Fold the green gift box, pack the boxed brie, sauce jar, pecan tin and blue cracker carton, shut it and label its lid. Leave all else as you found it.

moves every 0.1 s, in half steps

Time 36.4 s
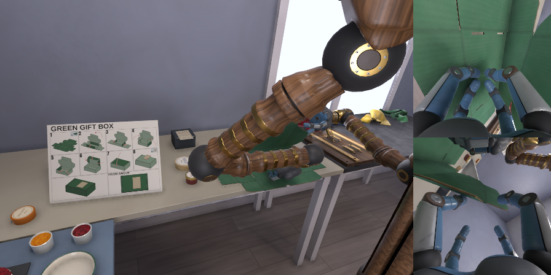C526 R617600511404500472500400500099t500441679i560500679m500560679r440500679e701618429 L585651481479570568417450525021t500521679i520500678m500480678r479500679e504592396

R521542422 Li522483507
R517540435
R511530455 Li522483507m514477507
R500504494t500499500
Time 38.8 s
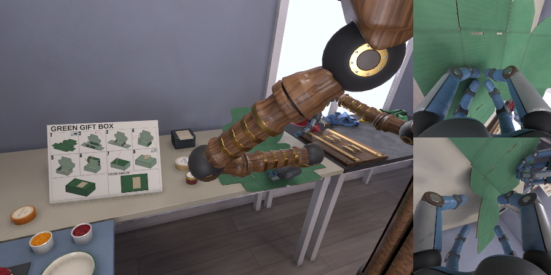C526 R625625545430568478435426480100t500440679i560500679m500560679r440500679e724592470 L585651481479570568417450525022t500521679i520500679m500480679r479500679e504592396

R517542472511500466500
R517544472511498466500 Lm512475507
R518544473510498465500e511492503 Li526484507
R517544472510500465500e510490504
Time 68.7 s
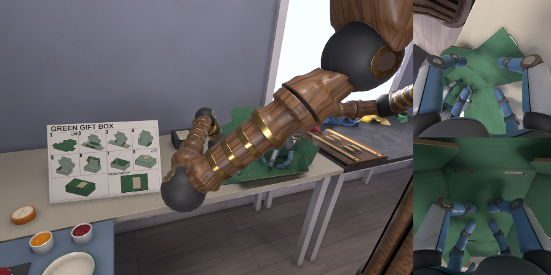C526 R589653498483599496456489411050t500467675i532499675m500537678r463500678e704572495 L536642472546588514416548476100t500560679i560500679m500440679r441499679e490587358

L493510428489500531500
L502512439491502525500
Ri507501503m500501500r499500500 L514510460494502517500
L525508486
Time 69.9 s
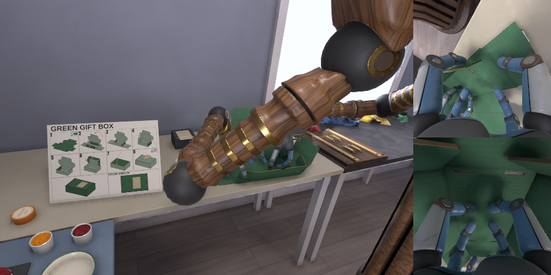C526 R589653498483599496456489411047t500468675i532500675m500535677r464500677e704572495 L543645476541590511413543475100t500560679i562500679m500440679r440500679e492588366

Ri506500503r499500501 L513490544511498466500i498499500
L525490540511498466500i497499500
L532490533510500470500
Ri505501502r501500499 L535494524509498475500i497498500
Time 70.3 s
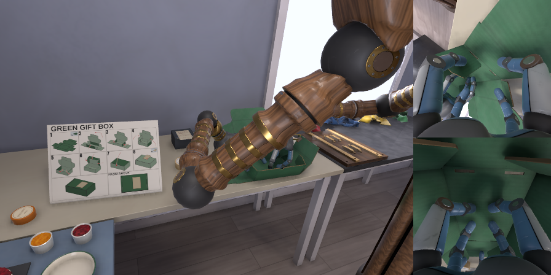C526 R589653498483599496456489411049t500468675i532499675m500536677r463500678e704572495 L548642485562576517427565479100t500560679i561501679m500440679r440500679e497593369

L510494510i497498500
L462492490499500504500
Rt500496503i504500503m500499500r501500500 L427496480499500510500
Rt500497503i503500502m500498500r502500500 L412506480e475478483
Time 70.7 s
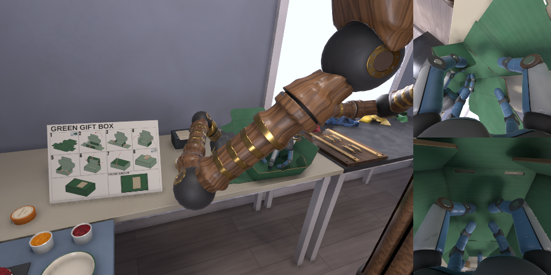C526 R589653498483599496456489411049t500468675i532500675m500536677r465500677e704572495 L542641484564575519428566480100t500560679i559499679m500440679r440500679e497593367

Rm500497500 L431508484500500500500i501500500e482482490
Rt500496503m500499500r501500500 L469502494e492492500
Ri505500502m500501500r499500500 Li501501500e499498504
Rt500495503i506500503m500502501r497500501 L503500500500500500500
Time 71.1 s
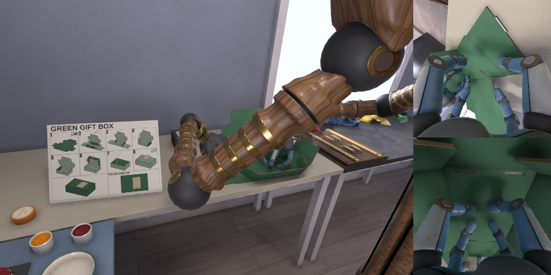C526 R589653498483599496456489411047t500468675i532500675m500534677r466500677e704572495 L532642482564574519428567480100t500560679i559500679m500440679r440500679e494591365

Rt500494503m500503501
Ri507500503r497500501
hold
Rm500502500 Lt500486500i515500500m500512500r485500500
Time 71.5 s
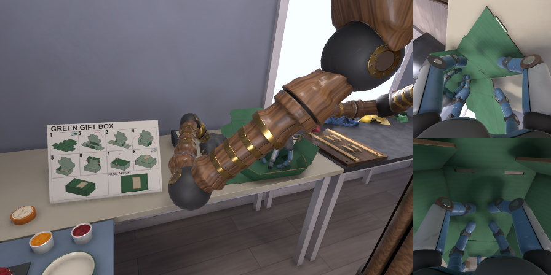C526 R589653498483599496456489411050t500467675i532499675m500537678r463500678e704572495 L532642482564574519429567480100t500560679i560500679m500440679r440500679e494591365

Rm500501500 Lt500490505i519500501m500508503r481500501
Ri506501503 Lt500489504i519500500m500508502r481500500
Rt500496503i505501502m500498499r502500499 Lt500488503i519500499m500508502r481500499
Rm500497499 Lt500488503i519500498m500511500r481500498
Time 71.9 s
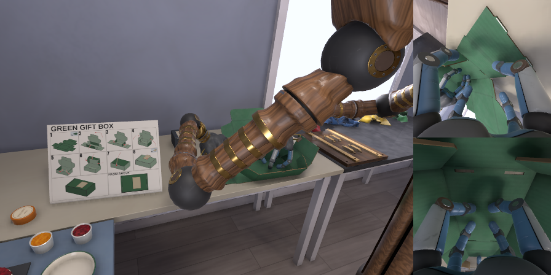C526 R589653498483599496456489411050t500467675i532499675m500537678r463500678e704572495 L532642482564574519429567480072t500543683i584500679m500452681r416500679e494591365

Ri504501502 Lt500488502i519500497m500512499r481500497
Lt500485500i519500496m500513498r481500496
Lt500481496i519500495m500513498r481500495
Lt500479494i519500494r481500494
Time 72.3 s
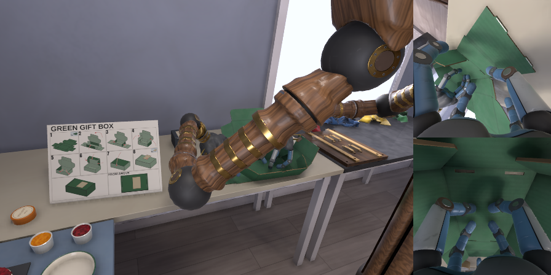C526 R589653498483599496456489411048t500468675i532500675m500535677r464500677e704572495 L532642482564574519429567480037t500523683i607500675m500467680r392500675e494591365

Rt500495503i506500503m500501500 Lt500479493i518500493r482500493
Rr499500501 Li517500492r483500492
Rm500502501 Li514500494r487500494
Rm500501501 Li510500496r490500496
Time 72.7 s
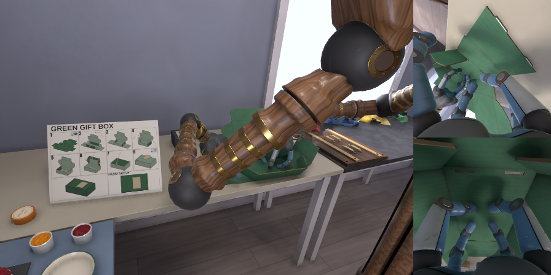C526 R589653498483599496456489411049t500468675i532499675m500536678r463500678e704572495 L532642482564574519429567480016t500506677i627500667m500470679r373500666e494591365

L501502501i507500497r493500497
L499512507496506499500i507500497r494500497
Rt500494504 L494522514492514494500i507500497r494500497
Ri507501503m500501500r499500500 L500528523490520493500i506500497r494500498
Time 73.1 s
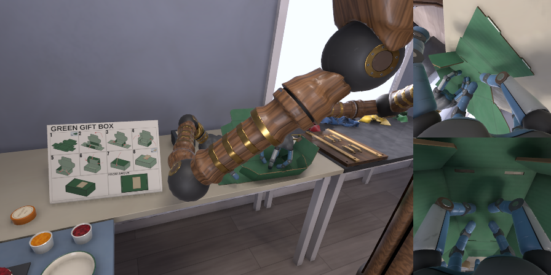C526 R589653498483599496456489411050t500467675i532499675m500537678r463500678e704572495 L531646484568573511429568482016t500505677i636500663m500470679r365500663e493589371

L510530527489520494500i504500498r495500498
L528524526490516496500r497500499
Ri508500503m500501500r499500500 L542514523496510499500r499500499
L547506516499504501500e508498531
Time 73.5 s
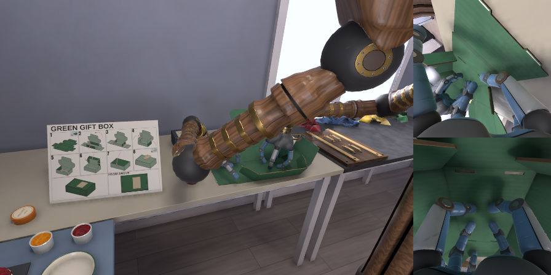C526 R589653498483599496455489411050t500468675i532500675m500538678r462500678e704572495 L538651490571571499430570486016t500505677i639500661m500470679r361500662e494587386

L545502511e507500518
L544500513
L544500513
Ri507501503 L537500509
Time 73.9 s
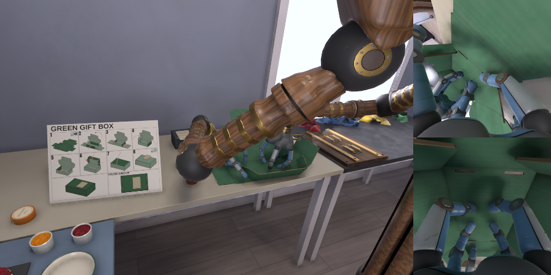C526 R589653498483599496456489411051t500468675i533499675m500538678r462500678e704572495 L548651493570571499429569486016t500505677i639500661m500470679r361500661e496587390

L528500506503500500500
L517500503
hold
L506498500r501498501
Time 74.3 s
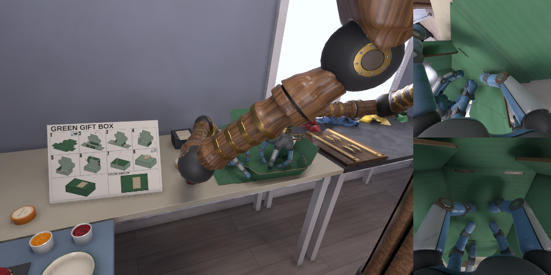C526 R589653498483599496455489411051t500468675i533499675m500538678r462500678e704572495 L550651493570571500430570485016t500505677i639500661m500470679r361501661e497589389

Lr501497501
Lr501496501
Lr506497504
Lr514499510
hold
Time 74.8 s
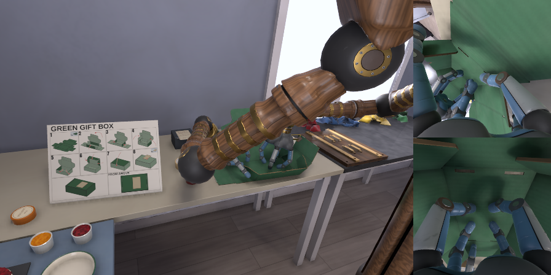C526 R589653498483599496455489411051t500468675i533500675m500538678r462500678e704572495 L550651493570571501430570485016t500505677i639500661m500470679r366499665e498589389

Lr510499507
Lr507499504
Lr507498504
Lr508498504
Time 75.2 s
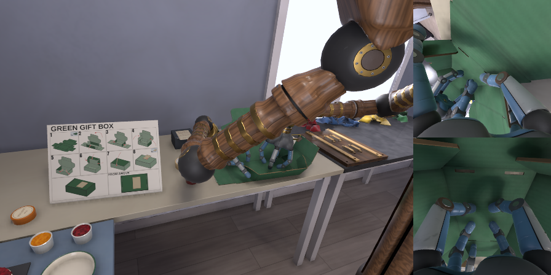C526 R589653498483599496456489411051t500468675i533500675m500538678r462500678e704572495 L550651493570571500430570486016t500505677i639500661m500470679r377499672e498589390

Lt500500499r508499504
Lr508499504
Lr508499504
Lr507499503
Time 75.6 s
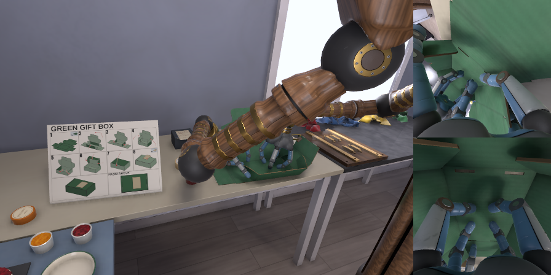C526 R589653498483599496456489411051t500468675i533500675m500538678r462500678e704572495 L550651493570571500429569486016t500505676i639500661m500470679r387498677e497589390

Lt500502502r505499502
Lt500500501
hold
hold
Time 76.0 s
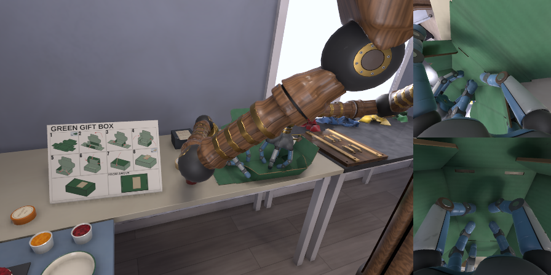C526 R589653498483599496456489411051t500468675i533500675m500538678r462500678e704572495 L550651493570571500429569486016t500506677i639500661m500470679r391497679e497589390

hold
L499500499
hold
hold
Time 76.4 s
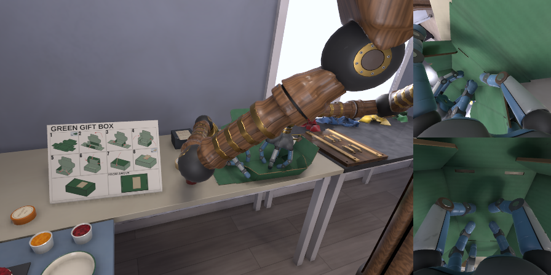C526 R589653498483599496456489411051t500468675i533500675m500538678r462500678e704572495 L550651493570571500429569486016t500506677i639500661m500470679r391497679e497589390

hold
L504498490501500501500
L509498480504500501500
L510496473510500501500
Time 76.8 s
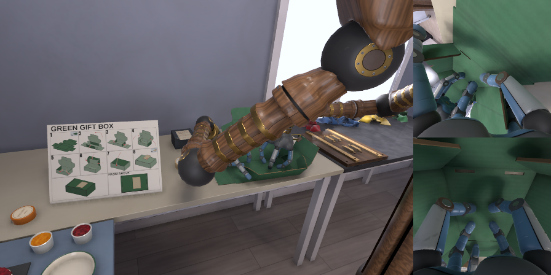C526 R589653498483599496456489411051t500468675i533500675m500538678r462500678e704572495 L551651491569572502429569488016t500505677i639500661m500470679r391497679e498590387

L510496467511500503500e500514455
L513498465510498501500e502516451
L516500470510494501500
L521500479510486501500r503500501
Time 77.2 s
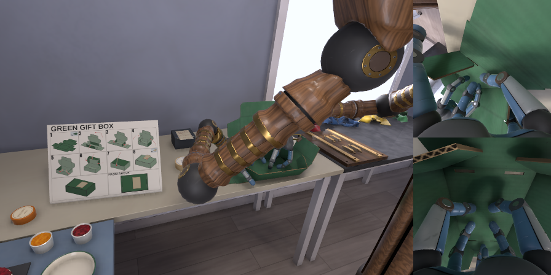C526 R589653498483599496456489411051t500468675i533500675m500538678r462500678e704572495 L554651485568573511428569491016t500505677i639500661m500470679r390498678e499594374

L527500490508476500500r506499503
L524500496506476500500r509498504
L518500499506482500500r510498504
L513500499503490500500
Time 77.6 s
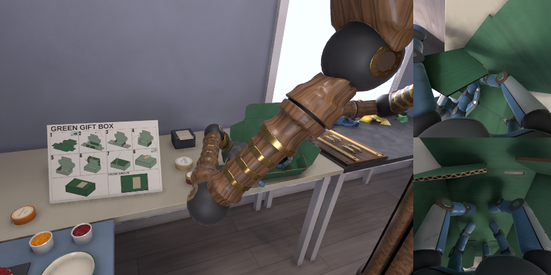C526 R589653498483599496456489411051t500468675i533500675m500538678r462500678e704572495 L558651484565572525430569482016t500505677i639500661m500470679r394498681e506601363

Li498500501
L504500499500502500500r505498501
Li499500500
Li493500505
Li487500509
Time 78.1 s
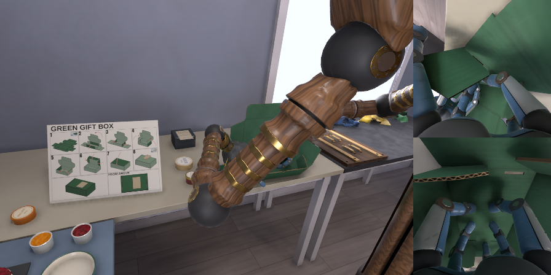C526 R589653498483599496456489411051t500468675i533500675m500538678r462500678e704572495 L558651484565572526430570482016t500505677i637500663m500470679r397498681e507601362

Li482500510
Li482500510
Li481500509
Li481500508
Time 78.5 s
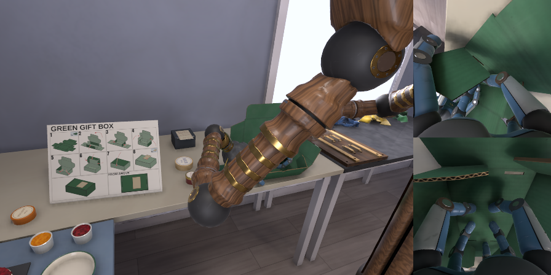C526 R589653498483599496456489411051t500468675i533500675m500538678r462500678e704572495 L558651484565572526430570482016t500505677i617500674m500470679r396498681e507601362

Li481499507
Li481499506
Li480499505
Li481499504
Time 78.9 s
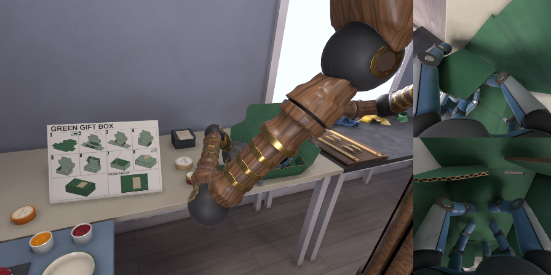C526 R589653498483599496456489411051t500468675i533500675m500538678r462500678e704572495 L558651484565572525430570482016t500505677i597500681m500470679r396498681e507601362

Li483499504
hold
hold
hold
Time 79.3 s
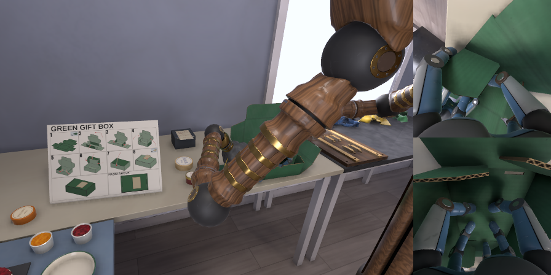C526 R589653498483599496456489411051t500468675i533500675m500538678r462500678e704572495 L558651484565572525430569482016t500505677i587500684m500470679r396498681e506601362

hold
L499494501500502489500
L496486501501504476500
L490482501501504473500
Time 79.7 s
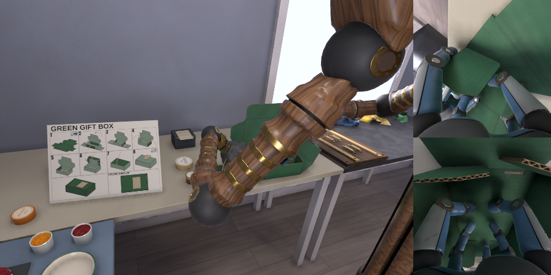C526 R589653498483599496456489411051t500468675i533500675m500538678r462500678e704572495 L558649484572565524437576483016t500505677i587501684m500470679r397498681e508602363

L489482500500504475500r502499501
L493488501500502483500i492497501
hold
hold
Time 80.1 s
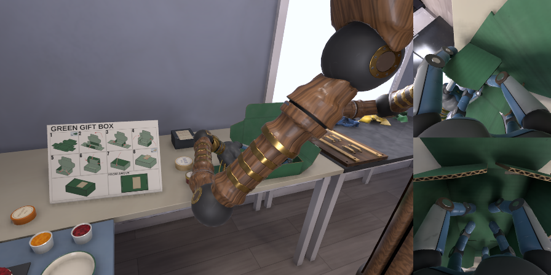C526 R589653498483599496456489411051t500468675i533500675m500538678r462500678e704572495 L557647484580556523446583484016t500505677i587501684m500470679r397497681e509603364

L499496499t500511501i503499497r497503497
Lt500511500i488499501r507503501
Lt500511500i488499501r507502501
Lt500511499r507500502
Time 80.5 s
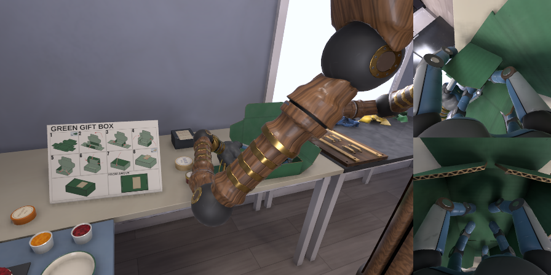C526 R589653498483599496456489411051t500468675i533500675m500538678r462500678e704572495 L557646484580556523446583484027t500517677i586501684m500470679r398499681e509603364

Lt500512499i490499501r506499502
Lt500514501
Lt500518503i492500501
hold
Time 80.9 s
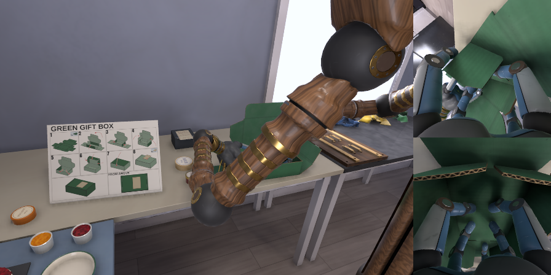C526 R589653498483599496456489411051t500468675i533500675m500538678r462500678e704572495 L557646484580556523446583484045t500535678i585501684m500470679r398499681e509603364

Lt500514502
Lt500519501
Lt500518500i492498501
L497504500501500499500t500519500r505497501
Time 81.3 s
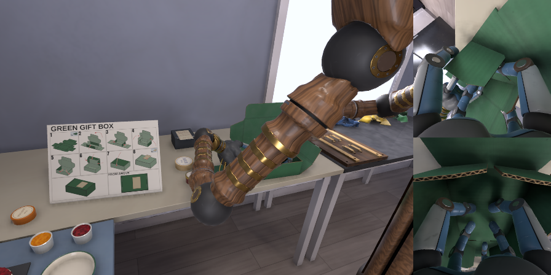C526 R589653498483598496456489411051t500468675i533500675m500538678r462500678e704572495 L557646484579557523445582484054t500543677i585503684m500470679r399500681e508602364

L497506500t500521501i492496501
R499516493 Lt500521504r504497501
R499502493
R499482493
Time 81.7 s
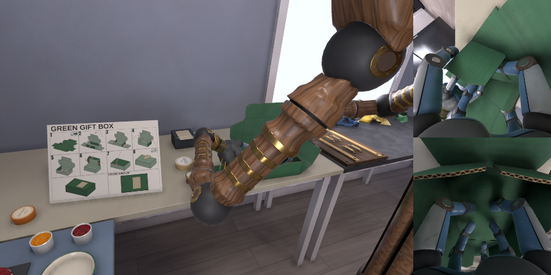C526 R589652497483598495456488411054t500464677i537500677m500538678r462500678e704572495 L557645484579557523445582484055t500545676i586503684m500470679r399500681e508602364

R503454500t500495502e511482509
R508426509497502503500t500497500i501500501m500502500r498500500e517466517
R516410516497504503500m500502501e521460518
R516424516499504501500
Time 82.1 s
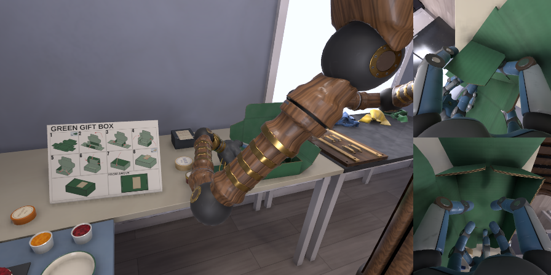C526 R591636500481598495454486412060t500460678i540500679m500540679r460500678e707566498 L557645484579557523445582484055t500545676i586503684m500470679r399499681e508602364

R507462510
Rt500500501
hold
R501498499 L500500500500500500500
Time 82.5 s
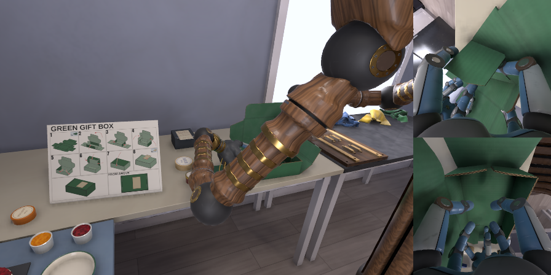C526 R591633500481598494454486412061t500460679i540500679m500540679r460500678e708564499 L557645484579557523445582484056t500545677i586503684m500470679r399499681e508602364

R501498499
L500502497
L500504497
hold
hold
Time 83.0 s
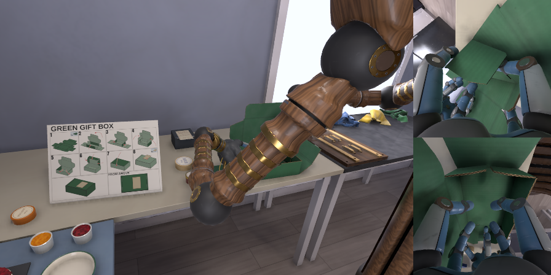C526 R591633500481598494454486412061t500460679i540500679m500540679r460500678e708564499 L557645485579557523445582484058t500548677i586503684m500470679r399500681e508602364

R503492500 L500510497
R507480504 L501514496
R525468517500502503500
R544460527499502504500 L501512496
